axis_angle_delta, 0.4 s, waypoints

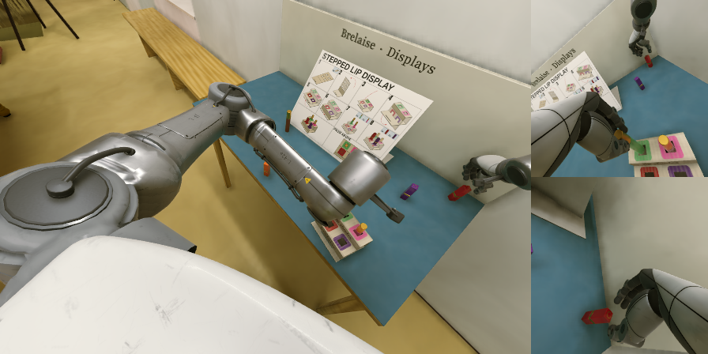R 768 -388 100, 12 -35 -93, 95 32 0, 38, tips 14 24 134, 25 77 135, 6 78 135, -11 78 131. L 481 -53 162, 1 0 -100, -97 25 -1, 11, tips 16 -36 135, 25 -63 136, 6 -62 135, -12 -57 131. Base. Camera 121 33 647, 51 28 -81, 48 -88 0

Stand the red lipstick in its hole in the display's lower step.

right position: 0.0 0.0 0.0; thumb: 0.0 -0.1 0.0; index: 0.0 0.0 0.0; ring: 0.0 -0.1 0.0
left position: 0.1 0.0 -0.9; rotation: -0.61 0.52 -0.60 0.3; gripper: 0.0; thumb: 0.0 -1.6 -0.5; index: -0.2 1.4 -0.5; middle: 0.0 0.2 0.0
base: 0.0 0.0 0.0
